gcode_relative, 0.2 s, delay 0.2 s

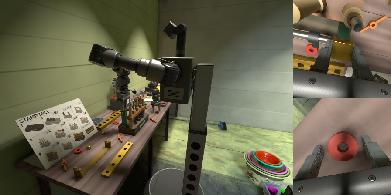R 295 -345 15, -17 10 -98, 49 87 0, 69. L 417 124 202, 1 0 -100, -1 100 0, 33. Base. Camera -98 996 591, 34 -89 -29, -93 -36 1

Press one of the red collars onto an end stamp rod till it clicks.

T1 G91 G1 X0.0 Y0.0 Z0.0 A-0.1 B0.1 C0.0 S39.1
T2 G91 G1 X0.0 Y0.0 Z0.0 A0.0 B0.0 C0.0 S21.4
